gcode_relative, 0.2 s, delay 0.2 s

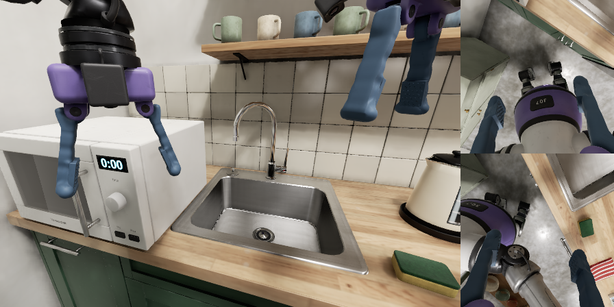R 227 -300 1301, 0 0 -100, 0 -100 0, 100. L 375 -34 1218, 0 0 -100, 0 -100 0, 100. Camera 122 -45 1318, 83 -45 -32, -48 -88 0

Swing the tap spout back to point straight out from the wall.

T1 G91 G1 X0.2 Y-0.1 Z-17.3
T2 G91 G1 X0.1 Y-0.1 Z-17.9
